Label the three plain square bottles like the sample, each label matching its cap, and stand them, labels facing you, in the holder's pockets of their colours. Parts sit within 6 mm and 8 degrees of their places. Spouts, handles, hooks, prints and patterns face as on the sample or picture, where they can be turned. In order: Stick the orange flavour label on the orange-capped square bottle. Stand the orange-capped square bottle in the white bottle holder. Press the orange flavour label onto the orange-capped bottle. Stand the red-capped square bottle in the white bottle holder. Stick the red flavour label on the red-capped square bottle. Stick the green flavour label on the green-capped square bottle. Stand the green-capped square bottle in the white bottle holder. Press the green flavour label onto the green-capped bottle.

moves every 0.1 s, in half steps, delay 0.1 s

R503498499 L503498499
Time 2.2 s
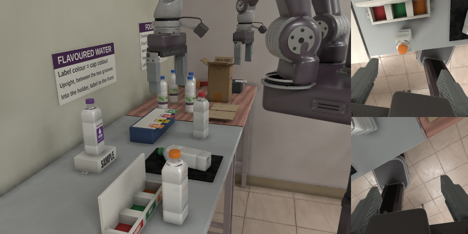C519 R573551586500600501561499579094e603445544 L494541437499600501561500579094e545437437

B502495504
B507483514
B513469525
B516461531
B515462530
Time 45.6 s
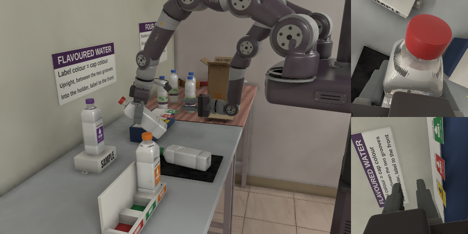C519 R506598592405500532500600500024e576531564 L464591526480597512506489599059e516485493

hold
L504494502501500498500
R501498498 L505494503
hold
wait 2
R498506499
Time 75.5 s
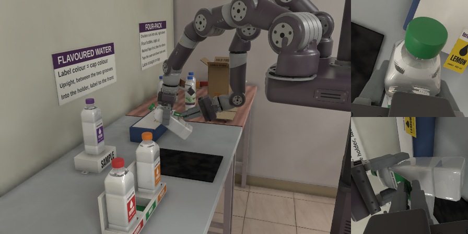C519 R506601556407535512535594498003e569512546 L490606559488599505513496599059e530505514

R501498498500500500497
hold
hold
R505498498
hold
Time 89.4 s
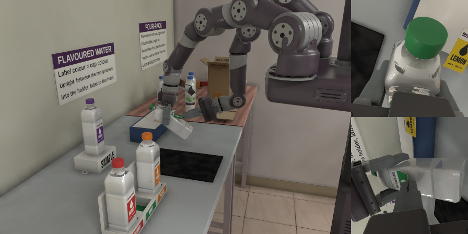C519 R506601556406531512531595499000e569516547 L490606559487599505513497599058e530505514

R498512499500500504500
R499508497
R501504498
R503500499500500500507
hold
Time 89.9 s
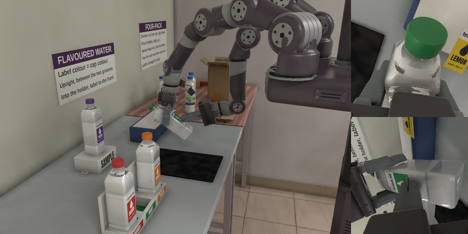C519 R505604556405528512528596499000e569519547 L490607559487599505513497599058e530505514

hold
hold
hold
hold
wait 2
R501498498501500498510
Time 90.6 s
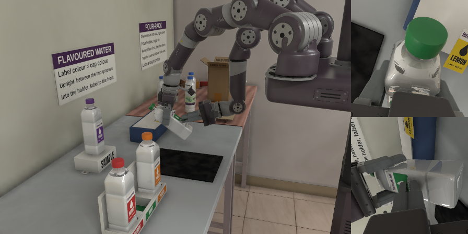C519 R505604556405528512528596499005e569519547 L490606559487599505513497599058e530505514

hold
R504500497500500500500
hold
hold
hold
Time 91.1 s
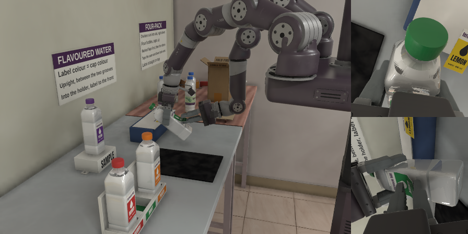C519 R505604556405528512528596499014e569519547 L490607559487599505513497599058e530505514

R505502498
R507504499
R505502498
hold
hold
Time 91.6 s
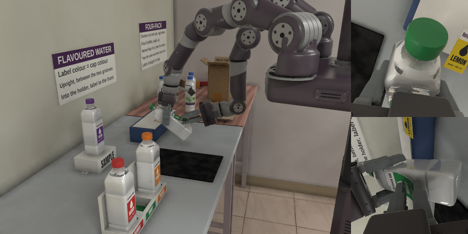C519 R506604556405528512528596499014e569520547 L490607559487599505513497599058e530505514

R520510497502500505500
R534522495503500513500
R539524495501500516500
R539518495502500519495
R525496495503500521500
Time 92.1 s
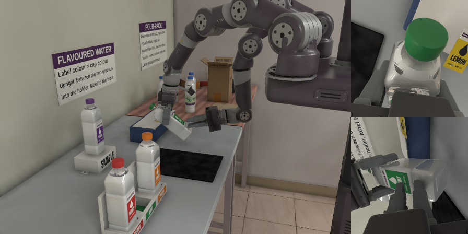C519 R513609555402516512516599500009e573531547 L490606559487599505513497599058e530505514

R506474496504500522500
R478456500504500522500
R451446504503498521500
R435450505501498521500
R435462505502500519500
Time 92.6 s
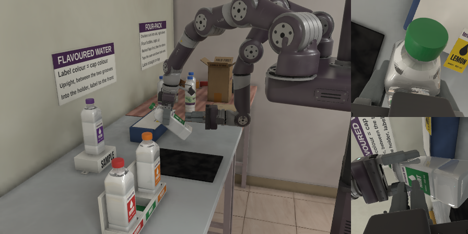C519 R505598556401495512496600502009e572533547 L490606559487599505513497599058e530505514

R448480505
R467498503501500503500
R488508501
R501512498
R515520497
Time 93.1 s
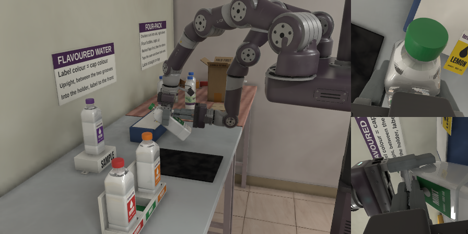C519 R497597557401490512490599503008e570536546 L489607559487599505512497599058e530505514

R531530496
R545540496
R552540495
R557524493 L503486499
R561504491
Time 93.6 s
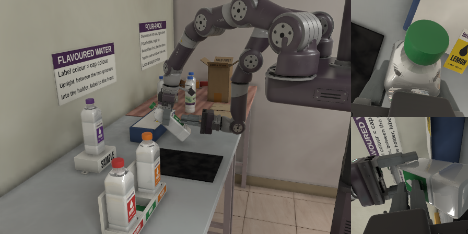C519 R508604556401490512491600503009e574542547 L490606560487599505513497599058e530505514

R556490491
R547486492
R530490495
hold
hold
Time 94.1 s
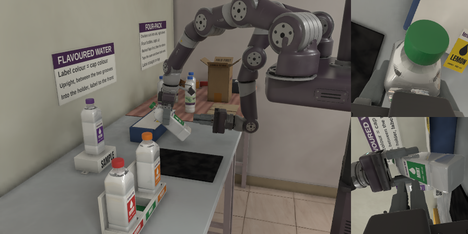C519 R518603554401491512491600503009e576539547 L490606559487599505513497599058e530505514

hold
R512500499 L503492486503504499500
R519500503499500497515 L505488469504510500500
R523492516497502489500 L509482444508518502500
R523480530493504483500 L512478423511524505500
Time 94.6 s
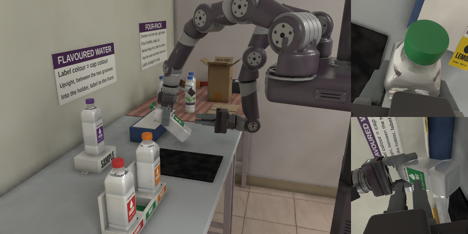C519 R521602556401495512495600502024e577537549 L490605553487599510521493598058e529498510

R515470541491504478500 L513474408509526509500
R507464544490504475500 L512474401505528512500
R502470535492504480500 L512474401503526515500
R503482521495502488500 L512474401501522516500
R502490510 L512474401499518515500
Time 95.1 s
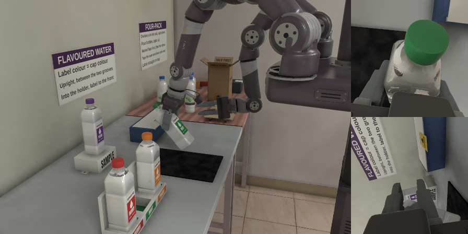C519 R523596566402514515513599494024e578519558 L493599526476595521545492589058e528482495

R499494502501500498500 L512476401502516514500
L512476401510508507500
R501498498 L516476403519502498500
L515478404520496497500
L512478405517492502500
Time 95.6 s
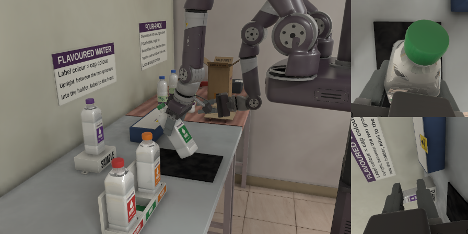C519 R522595566402515515514599494024e578518559 L495594499471590533552485584058e523474475

L509476403515488505500
L507476403514484507500
L503478401512480511500
L500480399510476512500
L495480399506474514500
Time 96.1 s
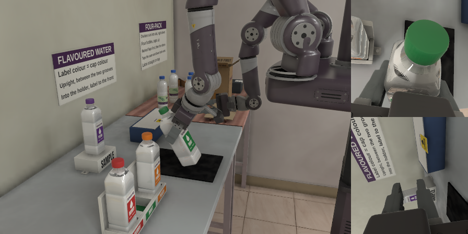C519 R522595566402515515514599494024e578518559 L496588471458582539540478589058e523472448

L490482396504474518500
L484484395501476521500
L476488398498478521500
L461492406494482524500
L448498417489488526500
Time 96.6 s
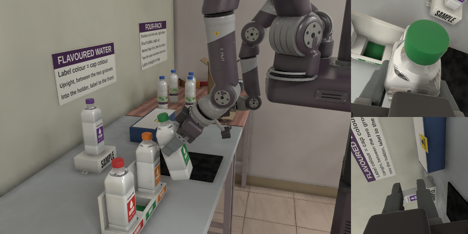C519 R522595566402515515514599494024e578518559 L490585443435570529525484596058e529476426

L432508440487500525500
L424516468487508525500
L433522491490510520500
L450528506492510512500
L471522508495506506500
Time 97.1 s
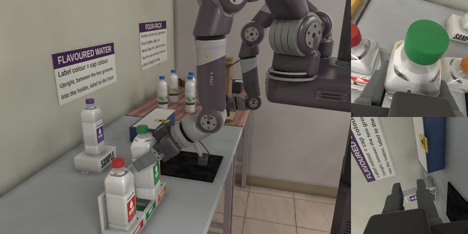C519 R522595566402515515514599494024e578518559 L471592435423558527532499595058e523489423

L491512504
L499502502
hold
hold
hold
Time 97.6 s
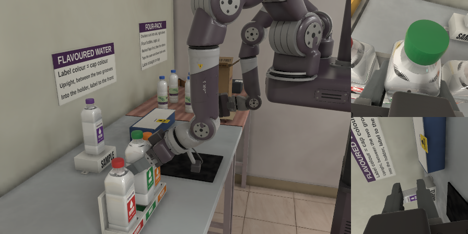C519 R522595566402515515514599494024e578518559 L469594436423558526532500595058e522492423

L502496501501500503500
hold
R505498503
hold
hold
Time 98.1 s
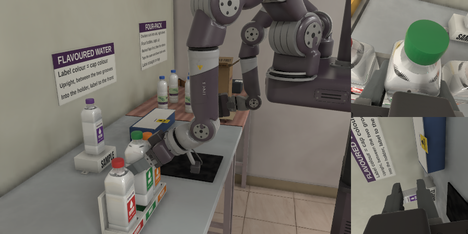C519 R522595567402515515514599494024e578518559 L469594436423558527532500595058e522492423

R504498502
L504494500
hold
L501496503
L496498503499502502500
L492504503
L491512504498500499500
L496518503
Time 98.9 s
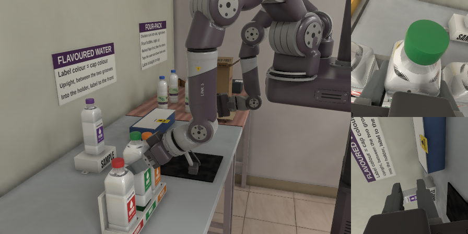C519 R523595567402515515514599494024e578518559 L467596436423558527533500594058e520495424

L500522500499500502500
L504524502
L506522501
L506514501
L504504500
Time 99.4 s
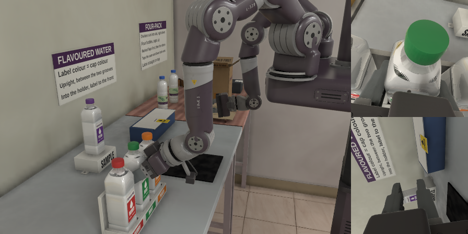C519 R522595567402515515514599494024e578518559 L466603437423558527533501594058e519502424

hold
L504500502500500500515
hold
hold
hold
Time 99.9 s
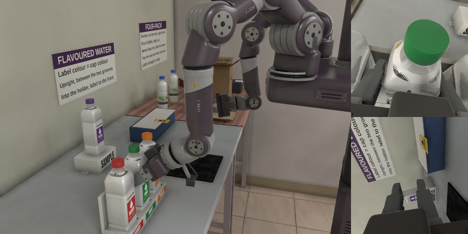C519 R523595567402515515514599494024e578518559 L466604437423557527533501594073e519503424

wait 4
L504496502
hold
hold
hold
L509486500
L517470497
L527448491
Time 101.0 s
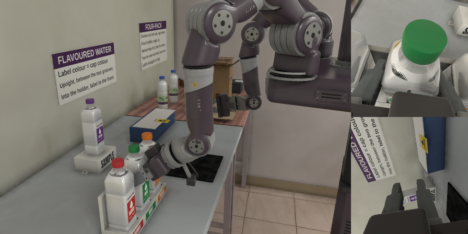C519 R522595567402515515514599494024e578518559 L467602437423558527533501594073e520499423

L537430490500500500500
L542418488
L542414488500500500515
L538412488
L532418490
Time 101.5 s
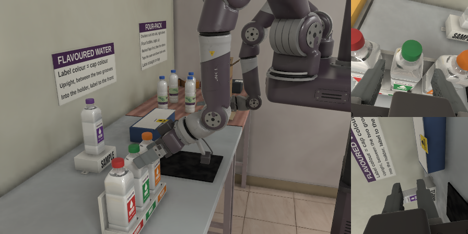C519 R523595567402515515514599494024e578518559 L478582433423558526533501595088e531478422

L523438494
L513460497
L507480499
hold
hold
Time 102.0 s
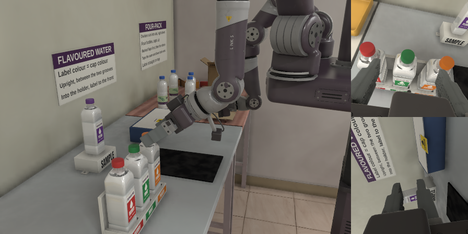C519 R523595567402515515514599494024e578518559 L482570432423558526533501594088e536469423

hold
hold
hold
hold
hold
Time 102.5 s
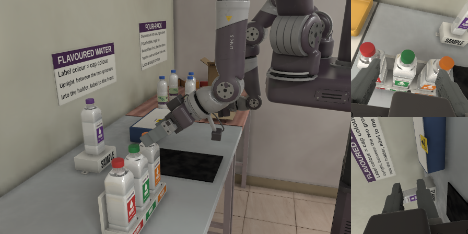C519 R523595567402515515514599494024e578518559 L482570432423558526533501594088e536469422

hold
hold
hold
hold
hold
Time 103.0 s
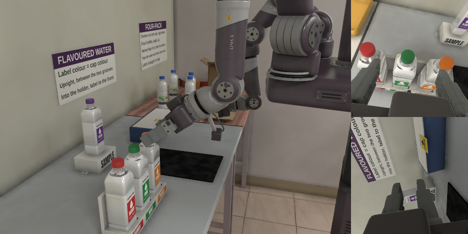C519 R523595567402515515514599494024e578518559 L482570432423558526533501594088e536469422

done
